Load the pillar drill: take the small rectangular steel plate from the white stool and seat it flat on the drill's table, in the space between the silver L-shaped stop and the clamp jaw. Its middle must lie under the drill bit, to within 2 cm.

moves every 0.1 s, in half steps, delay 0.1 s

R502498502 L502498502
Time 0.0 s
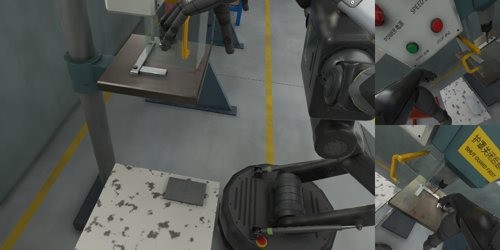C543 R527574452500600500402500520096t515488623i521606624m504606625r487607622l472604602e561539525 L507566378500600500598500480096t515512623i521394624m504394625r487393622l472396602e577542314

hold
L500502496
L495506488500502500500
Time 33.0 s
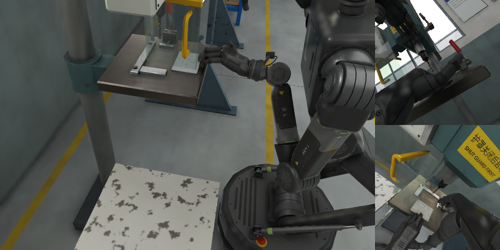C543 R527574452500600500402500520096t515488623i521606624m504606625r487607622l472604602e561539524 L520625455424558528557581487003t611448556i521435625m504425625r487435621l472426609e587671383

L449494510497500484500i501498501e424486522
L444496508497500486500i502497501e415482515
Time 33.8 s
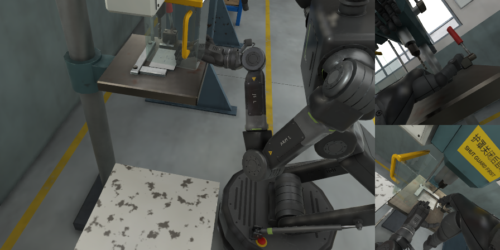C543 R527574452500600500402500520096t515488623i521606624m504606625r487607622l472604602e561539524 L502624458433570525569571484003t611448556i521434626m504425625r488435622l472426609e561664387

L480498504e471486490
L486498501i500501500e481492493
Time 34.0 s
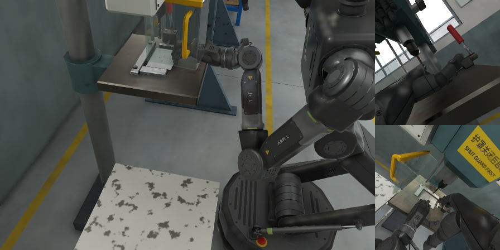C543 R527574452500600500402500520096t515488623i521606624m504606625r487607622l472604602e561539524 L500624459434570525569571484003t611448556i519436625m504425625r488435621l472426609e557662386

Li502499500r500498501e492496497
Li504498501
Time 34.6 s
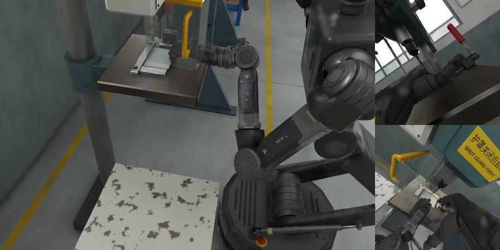C543 R527574452500600500402500520096t515488623i521606624m504606625r487607622l472604602e561539524 L498624459434570525569571484003t611448556i524436626m504425625r487435622l472426609e555661385

L508492497502500502500i499497501r499497501
L526480494503500508500i499501500r500501499
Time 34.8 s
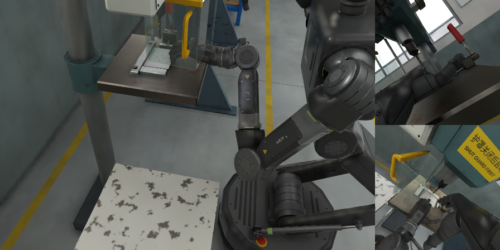C543 R527574452500600500402500520096t515488623i521606624m504606625r487607622l472604602e561539524 L499624459434570525569571484003t611448556i524435626m504425625r487434623l472426609e555661385

L553470490503500516500t501501499i500501499m500499500r501501499l500499500
L581472486506500526500t495522525i499492499m500488500r501491499l501486500e532516477
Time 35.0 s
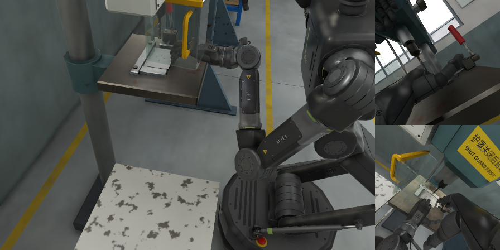C543 R527574452500600500402500520096t515488623i521606624m504606625r487607622l472604602e561539524 L500623459432569526568572485004t611448556i523433627m504425625r487432623l472426609e556662385

L595476480507500532500t476542548i499479499m500482500r500483500l501483499
L601480480509500533500t445553560i498469500m500479500r500473500l501481497
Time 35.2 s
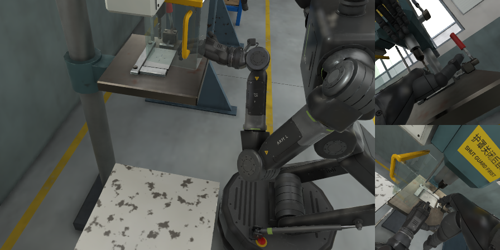C543 R527574452500600500402500520096t515488623i521606624m504606625r487607622l472604602e561539524 L507620458427563527562577486009t611452560i523433626m504422625r488432622l472423610e559663384

L591482481507500532500t427544544i499473500m500480500r500475501l501486495
L573486486506500526500t437525522i499482499m500486500r500479499l501489495e532512469
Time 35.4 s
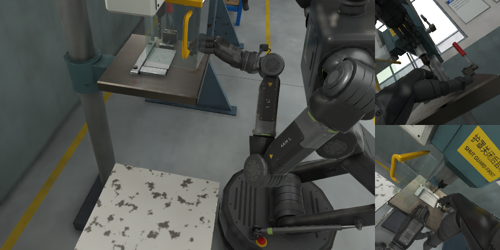C543 R527574452500600500402500520096t515488623i521606624m504606625r487607622l472604602e561539524 L516617456420554528552584488060t591487601i522415626m504408626r487417623l472409608e563665380

L547490490503502518500t456511506i499491498r500488499l501491496
L522494496t478504501i499496499r500492499l500493497
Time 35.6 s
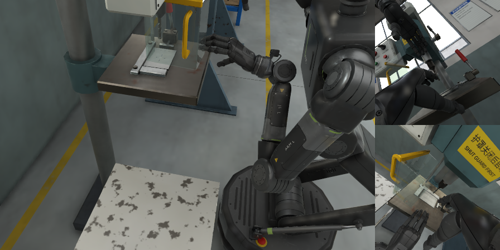C543 R527574452500600500402500520096t515488623i521606624m504606625r487607622l472604602e561539524 L524616454416545529544589490096t542509622i522399626m504397626r488401623l472402606e567667377

Lt489502500i500496499m500499500
L502498500t493500500
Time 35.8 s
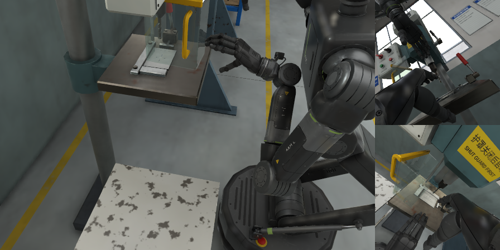C543 R527574452500600500402500520096t515488623i521606624m504606625r487607622l472604602e561539524 L526615453414542530541591490096t523512623i521398626m504394626r487396622l473399604e568667375

hold
hold
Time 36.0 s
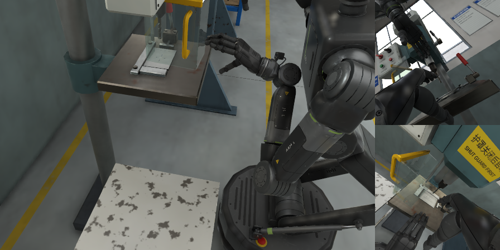C543 R527574452500600500402500520096t515488623i521606624m504606625r487607622l472604602e561539524 L526615454414542530541591490096t519513623i521395625m504394626r487393622l472397603e568667375

hold
Lt499500500
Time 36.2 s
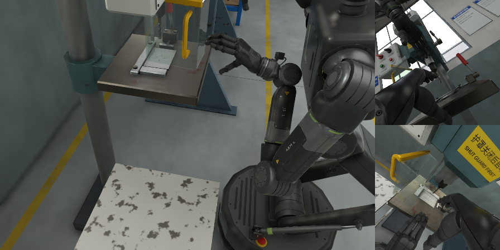C543 R527574452500600500402500520096t515488623i521606624m504606625r487607622l472604602e561539524 L527615454414542530541591490096t516512623i521396625m504394626r487393622l472397603e568667375

hold
hold
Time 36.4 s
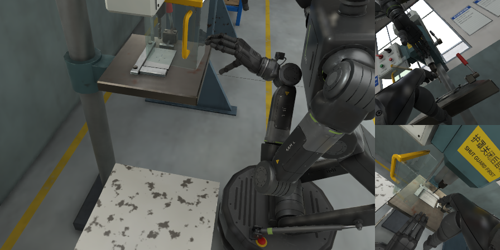C543 R527574452500600500402500520096t515488623i521606624m504606625r487607622l472604602e561539524 L527615454414542530541591490096t516512623i521396625m504394626r487393622l472397603e568667375

hold
hold
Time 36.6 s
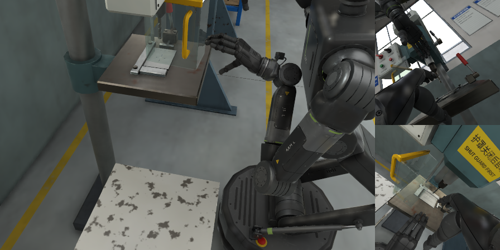C543 R527574452500600500402500520096t515488623i521606624m504606625r487607622l472604602e561539524 L527615454414542530541591490096t515512623i521396625m504394626r487393622l472397603e568667375

hold
hold
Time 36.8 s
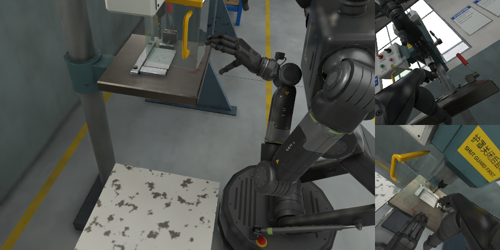C543 R527574452500600500402500520096t515488623i521606624m504606625r487607622l472604602e561539524 L527615454414542530541591490096t515512623i521396625m504394626r487393622l472397603e568667375

done
